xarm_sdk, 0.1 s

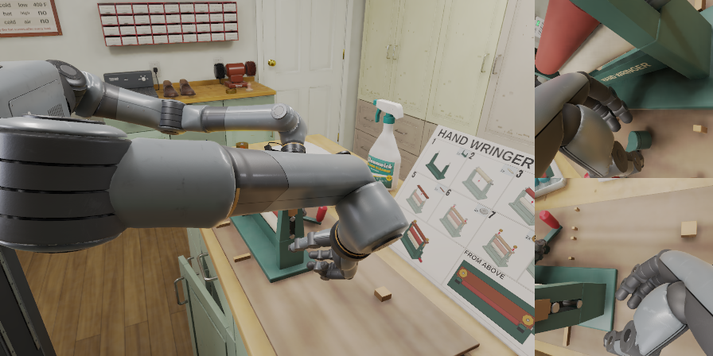R 568 -168 103, -62 62 -48, 69 15 -70, 39, tips 17 19 124, 26 74 125, 6 75 125, -13 40 67. L 616 89 47, 25 -24 -94, 56 83 -6, 36, tips 17 -21 124, 26 -73 125, 6 -73 125, -15 -74 121. Base. Camera 409 -676 503, 16 89 -42, 98 -18 -2
right.set_servo_cartesian([568.4, -168.0, 102.7, -124.1, -31.7, 64.7])
right.set_gripper_position(345)
right.move_thumb(16.8, 19.0, 123.7)
right.move_index(26.0, 74.4, 124.7)
right.move_middle(5.6, 74.7, 125.1)
right.move_ring(-13.1, 40.1, 66.7)
left.set_servo_cartesian([616.3, 89.0, 46.8, -176.3, 20.1, 147.4])
left.set_gripper_position(318)
left.move_thumb(17.2, -20.7, 123.9)
left.move_index(25.9, -73.1, 124.8)
left.move_middle(5.6, -73.2, 124.6)
left.move_ring(-15.0, -74.2, 121.2)
base.move(0.0, 0.0, 0.0)

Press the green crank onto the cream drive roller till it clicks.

right.set_servo_cartesian([568.6, -168.1, 102.5, -124.1, -31.7, 64.7])
right.set_gripper_position(346)
right.move_thumb(16.7, 18.3, 123.6)
right.move_index(25.8, 74.4, 124.7)
right.move_ring(-13.1, 39.9, 66.4)
left.set_servo_cartesian([616.6, 89.1, 33.6, -177.0, 20.1, 147.2])
left.set_gripper_position(246)
left.move_thumb(17.2, -23.9, 123.9)
left.move_index(24.9, -68.1, 124.8)
left.move_middle(5.6, -68.2, 124.6)
left.move_ring(-15.0, -69.2, 121.2)
